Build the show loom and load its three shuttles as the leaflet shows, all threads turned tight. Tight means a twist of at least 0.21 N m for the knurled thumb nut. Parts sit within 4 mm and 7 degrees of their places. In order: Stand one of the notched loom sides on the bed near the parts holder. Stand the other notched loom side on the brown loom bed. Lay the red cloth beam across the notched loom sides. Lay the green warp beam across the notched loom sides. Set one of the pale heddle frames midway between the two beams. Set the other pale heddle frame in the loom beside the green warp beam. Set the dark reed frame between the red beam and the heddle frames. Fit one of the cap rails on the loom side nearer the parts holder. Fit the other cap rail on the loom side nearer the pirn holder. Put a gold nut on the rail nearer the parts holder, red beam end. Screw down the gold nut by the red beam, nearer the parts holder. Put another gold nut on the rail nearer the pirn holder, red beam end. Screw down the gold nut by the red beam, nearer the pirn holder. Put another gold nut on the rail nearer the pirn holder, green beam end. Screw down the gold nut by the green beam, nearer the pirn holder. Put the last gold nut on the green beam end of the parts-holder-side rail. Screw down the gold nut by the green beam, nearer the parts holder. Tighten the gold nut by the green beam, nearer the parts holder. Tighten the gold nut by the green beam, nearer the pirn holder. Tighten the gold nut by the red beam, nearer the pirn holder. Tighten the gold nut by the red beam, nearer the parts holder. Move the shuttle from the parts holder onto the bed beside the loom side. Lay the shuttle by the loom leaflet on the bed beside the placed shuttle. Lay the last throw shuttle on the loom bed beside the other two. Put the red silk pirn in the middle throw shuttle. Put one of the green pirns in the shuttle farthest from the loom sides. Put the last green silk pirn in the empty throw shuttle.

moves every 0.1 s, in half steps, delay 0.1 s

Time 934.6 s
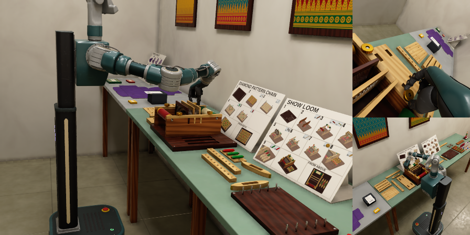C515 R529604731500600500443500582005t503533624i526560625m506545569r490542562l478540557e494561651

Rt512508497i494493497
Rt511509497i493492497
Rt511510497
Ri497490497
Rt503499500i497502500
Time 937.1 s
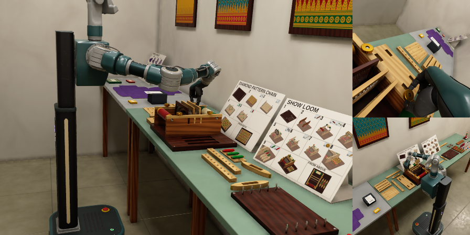C515 R529604731500600500443500582012t513528624i516564625m506545569r490542562l478540557e494561651

Rt501496499i499505499
Rt498497499i502503499
Rt492499500i508501500
Rt486504500i513496500
Rt486508500i514493500
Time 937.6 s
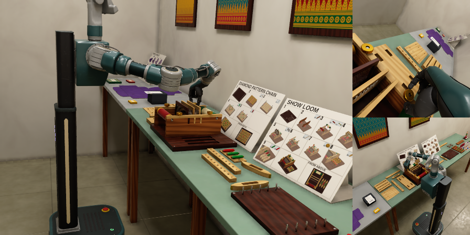C515 R529604731500600500443500582018t509524624i521569625m506545569r490542562l478540557e494561651

Rt492509500i508492500
Rt500509500i500491499
Rt507511499i495489498
Rt509511499i493489497
Rt510507500i495492498
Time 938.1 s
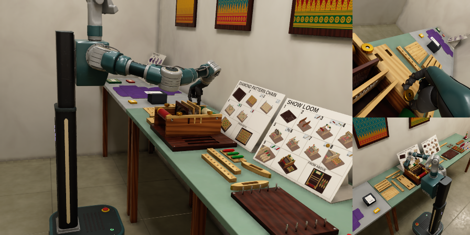C515 R529604731500600500443500582003t500534624i529558625m506545569r490542562l478540557e494561651

Rt510506499i495493497
Rt511506499i495493497
Rt511507498i494493497
Rt512508498i494493497
Rt512509497i493492496
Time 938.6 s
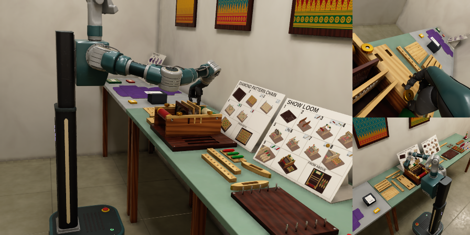C515 R529604731500600500443500582007t504531624i525561626m506545569r490542562l478540557e494561651

Rt512510497
Rt511511497i495490497
hold
Rt504499499i497502500
Rt502496499i499504499
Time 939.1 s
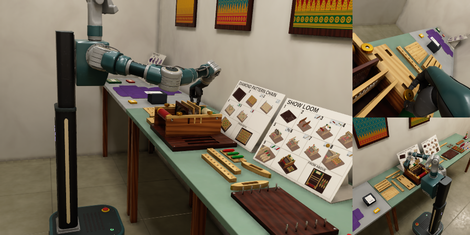C515 R529604731500600500443500582013t513527625i516565626m506545569r490542562l478540557e494561651

Ri501504499
Rt495499500i506502500
Rt488502500i511498500
Rt485507500i514494500
Rt489508500i510492500
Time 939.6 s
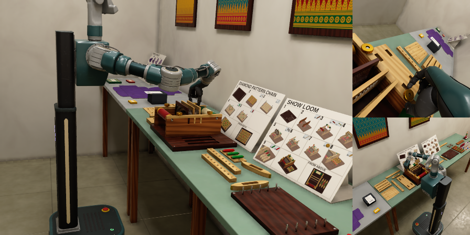C515 R529604731500600500443500582016t506525624i524568625m506545569r490542562l478540557e494561651

Rt497509500i504492500
Rt505510499i497490498
Rt509511499i494488497
Rt510507500i494492498
hold
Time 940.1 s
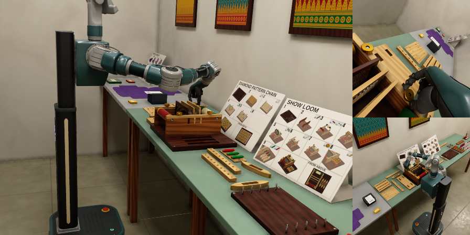C515 R529604731500600500443500582003t500534624i530558625m506545569r490542562l478540557e494561651

Rt510507499i494493497
Rt511508498i494493497
Rt512508497i494493496
R498500501t512509497i494492496
Rt511510497i494491497
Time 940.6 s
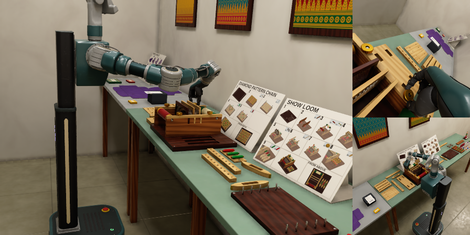C515 R529604731500600500443500582009t507530624i524562625m506545569r490542562l478540557e494561651

Rt510511497i495490497
Ri496490497
Rt503500499i497501499
Rt501497499i498504499
Rt501496500i500505500
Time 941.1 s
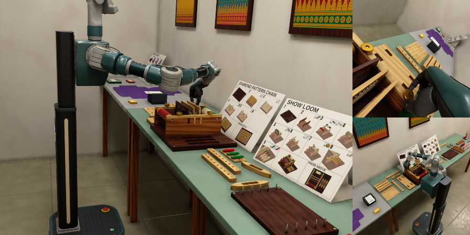C515 R529604731500600500443500582013t514527624i515566625m506545569r490542562l478540557e494561651

Rt497497500i503503500
Rt490500500i509499500
Rt485504500i513495500
Rt486508500i513493500
Rt494508500i507492500
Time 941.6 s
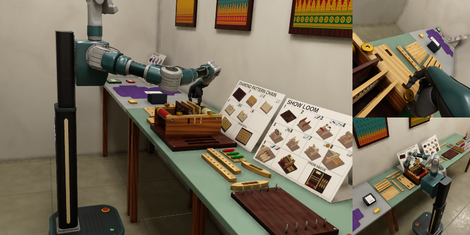C515 R529604731500600500443500582014t502526624i527566625m506545569r490542562l478540557e494561651

Rt502510500i499491499
Rt508511499i494489498
Rt509510499i494489497
Rt509506499i495493497
Rt510506499
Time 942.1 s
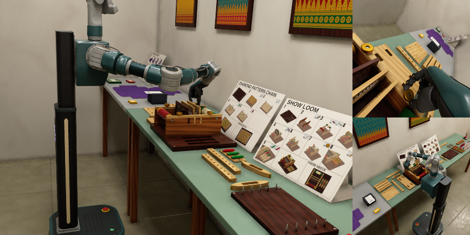C515 R529604731500600500443500582002t501535624i529558625m506545569r490542562l478540557e494561651

Rt510506499i494494497
Rt511506498i494493497
Rt511507498i493493497
Rt512508497i494492497
Rt511510497i495491497
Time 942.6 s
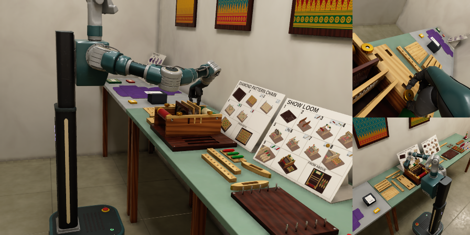C515 R529604731500600500443500582009t507530624i522563625m506545569r490542562l478540557e494561651

Rt510511497i496490497
hold
Rt504498500i497503500
Rt504495500i499506500
Rt501495500i501505500
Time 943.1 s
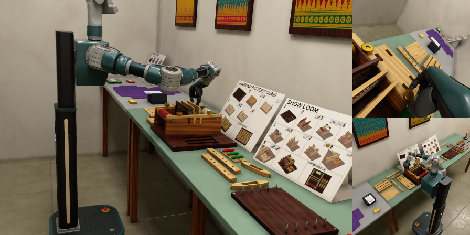C515 R529604731500600500443500582013t513527624i515566626m506545569r490542562l478540557e494561651

Rt494498500i507502500
Rt487503500i512497500
Rt486507500i514493500
Rt490508499i509492499
Rt499509500i502491499
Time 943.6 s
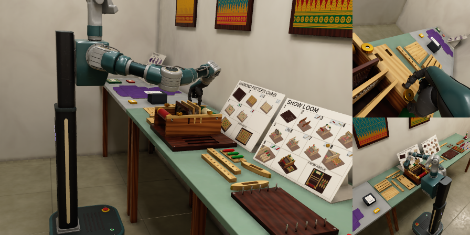C515 R529604731500600500443500582012t500528624i530564626m506545569r490542562l478540557e494561651

Rt506511499i496490498
Rt509511499i493489497
Rt509507500i494492498
Rt509506499i495493497
Rt510506499i495493497
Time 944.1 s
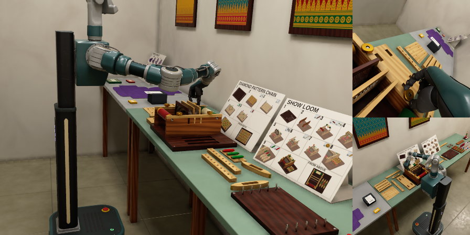C515 R529604731500600500443500582002t501535624i528559625m506545569r490542562l478540557e494561651

Rt512506498i495493496
Rt513506498i494493497
Rt514506498i494493497
Rt514507498i493493497
Rt515508498i494492497
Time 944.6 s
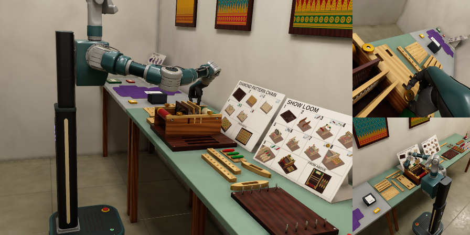C515 R529604731500600500443500582007t503531623i522561625m506545569r490542562l478540557e494561651

hold
Rt512508499i498493498
Rt511502500i497499499
Rt508496500i498506500
Rt507495500i499507500
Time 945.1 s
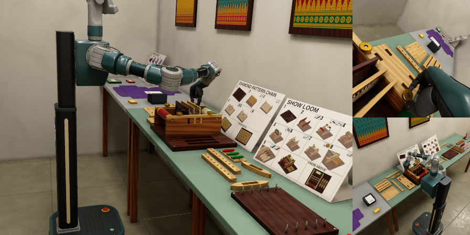C515 R530604731500600500443500582011t509528623i516563625m506545569r490542562l478540557e494561652

hold
hold
Rt500499500
hold
Rm500499501
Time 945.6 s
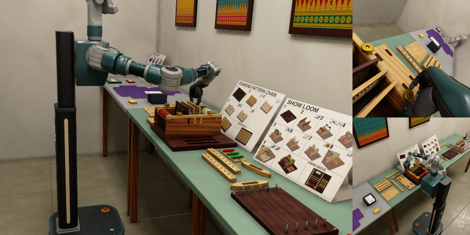C515 R529604731500600500443500582019t515524623i515569625m506545569r490542562l478540557e494561651

Rt500500501i500500501m500499504r500499503l500500501
Rm500499504r500498504l500500502
Ri500499500m500499503l501499503
Rt500499500i500501500m500500502
Rl500499501
hold
R496496502
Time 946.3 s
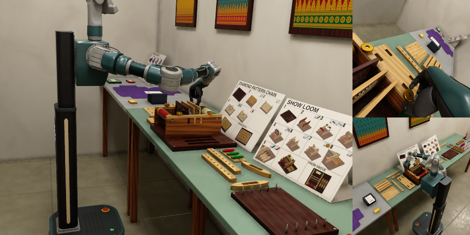C515 R529604731500600500443500582020t515523624i515571626m506544574r490540566l479539560e494561651

R496486502
R498476501
R498472501
R496476502
R496484502
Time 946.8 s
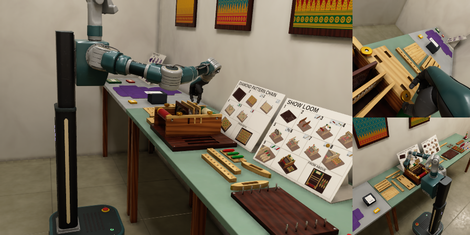C515 R529600731500600500443500582020t515522624i515571626m506544574r490540566l478539560e494560651

hold
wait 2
Rt500499500i500502500m500500501
Rt500491502i501508501m499500512
Rt500481502i503520502m498514535
Rt501476500i507529499m498541546
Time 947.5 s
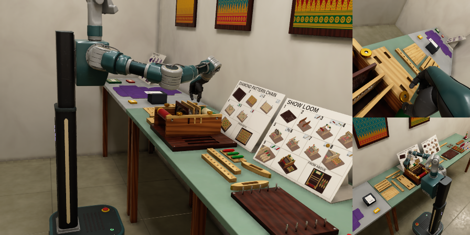C515 R529599731500600500443500582024t515520625i516574626m506543578r490540566l478539560e494559651

Rt501477497i505520498m500554536
Rt500483497i505512498m502542515
Ri503506499m502521502
Ri502504499m501513499
hold
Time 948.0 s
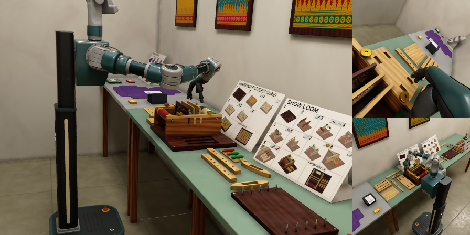C515 R529599731500600500443500582096t515489623i523604625m506598626r490540566l478539560e494559651

Rm500505500
Ri500499500m500499500
Rt500505501i500494500m500493500
R496498502500496500500t500511501i500490500m500488500
R496500502500494500500t500512501i500491499m500488500
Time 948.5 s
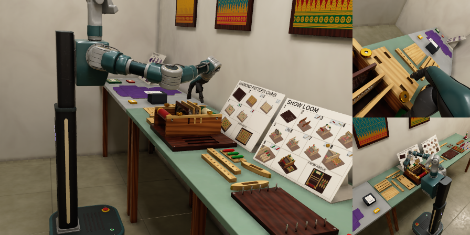C515 R529599731500600500443500582096t515489623i524601626m506604625r490540566l478539560e494559651

R496500502500494500500t500513500i500490499m500488500
R498500501500494500500t500512500i500488500m500488500
R498498501500494500500t500512500i500487500m500488500
R496498502499494498500t500512500i500487500m500488500
R496500502499494498500t500511500i500495500m500490500
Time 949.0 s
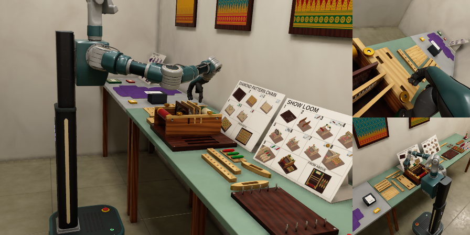C515 R529599731500600500439500579059t515509624i523582625m506584625r490540566l478539560e495559653

R496500502500494500500t500503500i500495500m500495500
R498500501500494500500t500502500m500497500
R496500502500494500500t500499500i501500500m500499500
R496500502500494500500t500505499i500499500m500497499r500501499l501500499e502494506
R496498502500492500500t500502500m500499500r500501500l501500500
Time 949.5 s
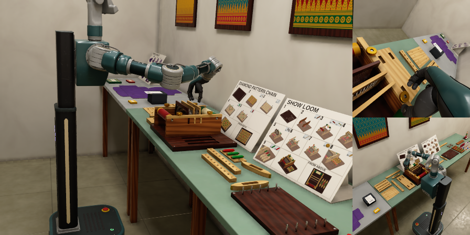C515 R529599731500600500435500576041t515517624i524574625m506574625r490540566l478539560e495559654

R498498501500492500500t500503500m500499500
R496498502498494501500t501506500i500496500m500497500r500500498l500500498
R496500502500494500500t500501500i500501500m500501500r499500500l499500500
R496500502499494498500t500499500i500501500l500500501
R496500502500494500500l500500501
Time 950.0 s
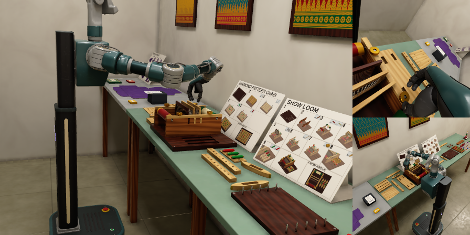C515 R529599731500600500430500572033t515523624i524571625m506571625r490540565l479539558e496558656

R496498502500494500500r500500501
R496498502500494500500t500499500
R496500502499494498500
R498500501500494500500
R498500501500494500500
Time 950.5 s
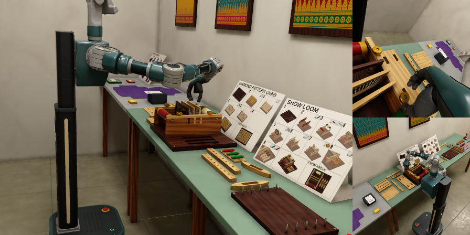C515 R529599731500600500426500568038t515521624i524573625m506574625r490540566l478539560e496558657

R496500502500494500500
R496500502500494500500
R496500502500494500500
R496498502500494500500
R496498502499492498500
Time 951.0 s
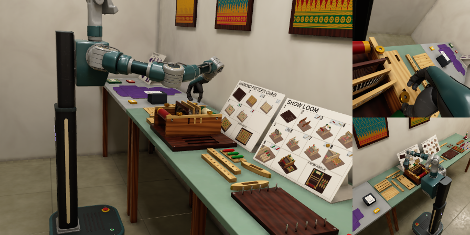C515 R529599731500600500423500564038t515520624i524573625m506574625r490540566l478539560e496558659

R496502502
R496506502500496500500
R497508499
R498508501500498500500
R496506502
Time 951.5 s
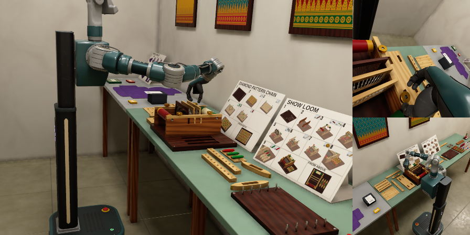C515 R529600731500600500420500560038t515520624i524573625m506574625r490540566l478539560e496558660

R496506502
R496506502
R498508501
R496508502
R496506502
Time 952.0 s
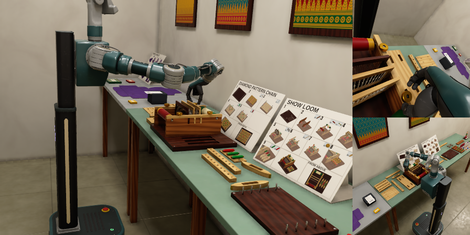C515 R529603731500600500420500560038t515520624i524573625m506574625r490540566l478539560e496559660

R496504502
hold
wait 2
Rt500503500i500497500m500497500
Rt500505500i500496500m500495500
Ri500496500
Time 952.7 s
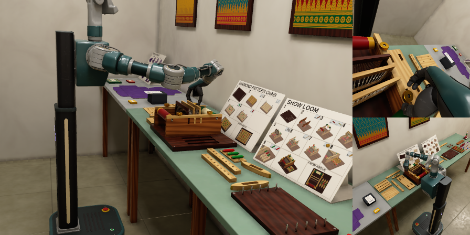C515 R529604731500600500420500560037t515521624i524572625m506573625r490540566l478539560e496560660

Rt500504500i500496500m500495500
Rt500499500i500496500m500495500
Ri500496500m500495500
Ri500496500m500495500
Ri500496500m500495500
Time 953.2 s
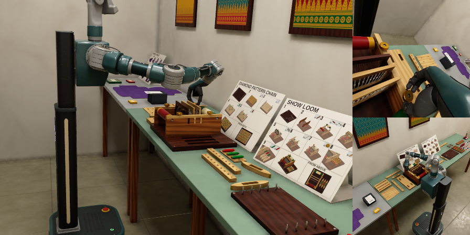C515 R529604731500600500420500560028t515523624i524566625m506565625r490540566l478539560e496560660

Ri500496500m500495500
Ri500495500m500495500
Ri500495500m500500499
Ri500495500m500501500
Rt501510498i499497499m500495498r500500499
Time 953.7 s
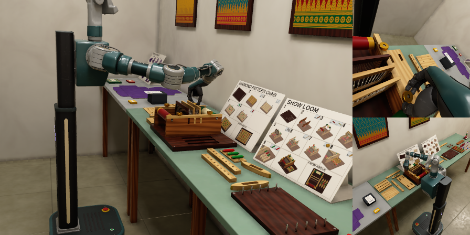C515 R529604731500600500420500560023t515522624i524560626m506560626r490540566l478539560e496560660

Rt502522495i498492497m499489496r500500497l501500497
R498500501500502500500i498492496
R498500501500510500500t502522494i498490496m499490495r500500497
R498498501500518500500t502523493i498489495m500489495r500500497l501501497
R498498501500522500500t503526492i498487495m500487494
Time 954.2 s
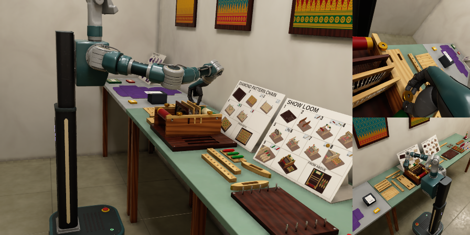C515 R529604731500600500423500563020t514525624i523559625m505559625r490540563l479539557e496560660

R500498500500522500500t504529490i498486494m500485493r500500497
R500498500500522500500t506531488i498485494m499484492r500501497l500500498
R498498501499522498500l500500498e496498480
R498498501499522498500m498483491r500501497l500500498
R500498500500522500500t506530489m499482491l500501498
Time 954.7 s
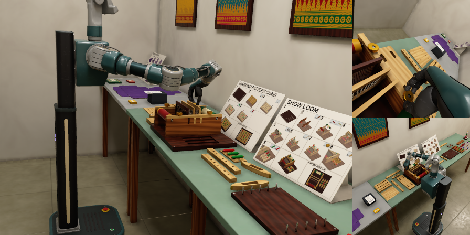C515 R529604731500600500436500577018t513526624i525558625m506560626r490541558l479540553e495561654

R500498500500524500500
R500498500500522500500t508530489r500501499
R500498500500516500500
R500498500500512500500
R501498502500510500500
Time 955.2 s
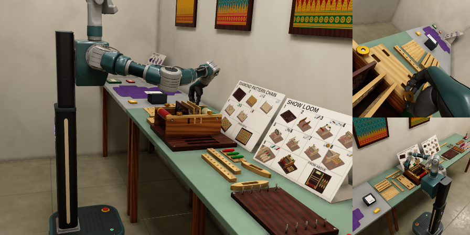C515 R529604731500600500449500586017t511527624i525557624m505561626r490542556l478541551e493561650

R499498503499508498500t511530489r499501499l500501500
R498498501499508498500
R498498501500508500500
R500498500500508500500
R498498501500508500500
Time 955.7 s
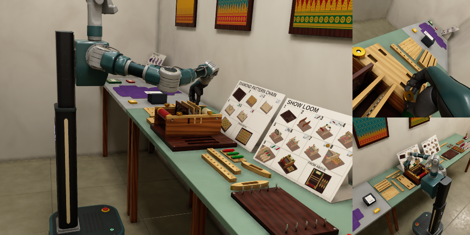C515 R529604731500600500455500589017t511527623i526557625m505560626r490543556l478542551e493561648

R498498501500508500500t512529489i495486494m500481490
R500498500500508500500e499492494
R500498500499510498500
R501498502499510498500
R501498502500510500500
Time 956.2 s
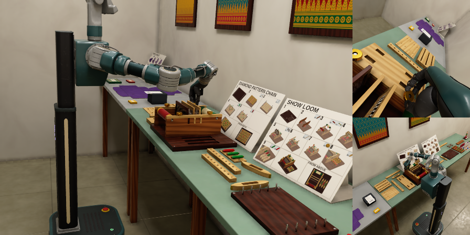C515 R529604731500600500461500592016t512528623i524558625m503560625r490543556l478542551e492560646

R501498502500510500500t513529489i496485493
R498500501500498500500
hold
hold
hold
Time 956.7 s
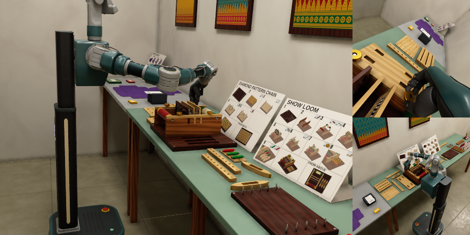C515 R529604731499600500461500592017t513527624i524558625m503560625r490543556l478542551e492561646

hold
Rt508520494i498490496m502487493
Rt502505499i500498499m501497499
Rt500499500i500501500m500501500
Rt500499500i499501500
Rt501498500i499502500m499501500
Rt501498500i499502500m499502500
Rt501494500i500509500m500509500r500499502l500499501
Rt501494501i500513500m502511500r501497503l501498505
Rt501497501i500513500m503508500r500498506l500499503
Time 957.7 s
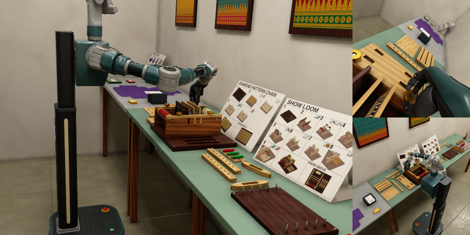C515 R529604731499600500462500593026t513523624i523564625m502565626r490542556l478542551e492561646

Ri500505500m503504499r500499504l501499505
R496494502t501501500m502501500l501499504
R496480502i500498500r500500502
R499466498499498498500m501500500r500500502l500499502
R502456484499494498500r500500502
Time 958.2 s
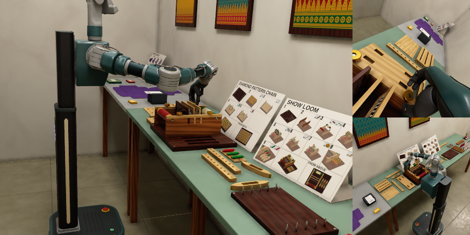C515 R529603731499600500462500593038t514520624i523574625m505573625r490540562l479539558e492560646

R510456463500488500500r500500502l500500501
R521472434500478500500r500500502
R530490413500470500500r500500502
R532500403500466500500e498490490
R531500401500466500500e499484492
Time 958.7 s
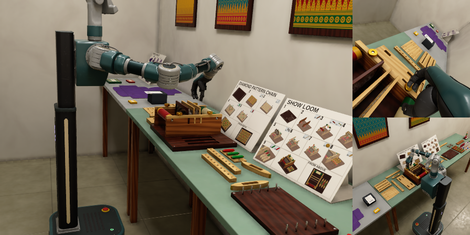C515 R533595719500600500449500586038t515520624i523573625m506573625r490540565l478539559e492557643

R531500401499468498500
R530500404499468498500
R531502406497468499500
R526506419498470501500
R516524447498480501500
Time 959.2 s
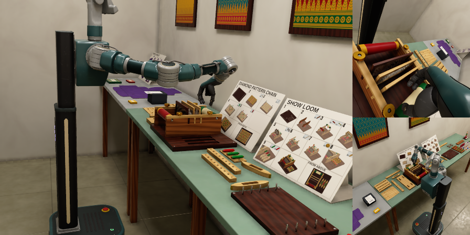C515 R542595693501600501427500568038t515520624i523573625m506573625r490540566l478539559e492554642

R506538473499490498500
R500540491497496499500
R497528499
R497516503
hold
